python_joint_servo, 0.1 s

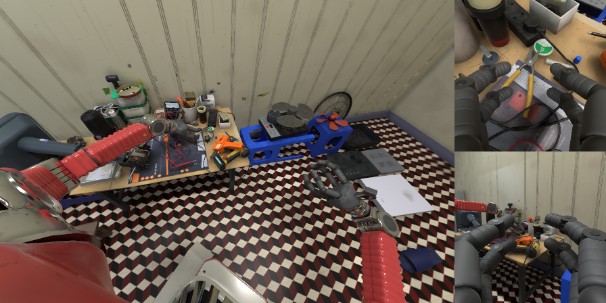R joints 46 10 -9 73 120 -77 -7, 633 -53 525, 14 94 30, 99 -16 3, 36, tips 18 -26 147, 18 26 147, -18 26 147, -18 -27 147. L joints 22 54 -1 93 -119 35 -99, 655 512 407, 76 -11 -64, -14 -99 0, 48, tips 18 32 147, 18 -32 147, -18 -32 147, -18 32 147. Torso joints 55. Camera 249 42 956, 53 35 -77, 55 -84 0
right.servo_j([0.799, 0.174, -0.149, 1.283, 2.100, -1.345, -0.125])
right.gripper.move(0.036)
right.move_thumb(0.018, -0.026, 0.147)
right.move_index(0.018, 0.026, 0.147)
right.move_middle(-0.018, 0.026, 0.147)
right.move_ring(-0.018, -0.027, 0.147)
left.servo_j([0.390, 0.950, -0.011, 1.630, -2.080, 0.614, -1.725])
left.gripper.move(0.048)
left.move_thumb(0.018, 0.032, 0.147)
left.move_index(0.018, -0.032, 0.147)
left.move_middle(-0.018, -0.032, 0.147)
left.move_ring(-0.018, 0.032, 0.147)
torso.move(0.055)

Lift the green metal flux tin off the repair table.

right.gripper.move(0.037)
left.servo_j([0.394, 0.949, -0.014, 1.627, -2.080, 0.615, -1.726])
left.gripper.move(0.047)
left.move_thumb(0.018, 0.030, 0.147)
left.move_index(0.018, -0.030, 0.147)
left.move_middle(-0.018, -0.030, 0.147)
left.move_ring(-0.018, 0.030, 0.147)
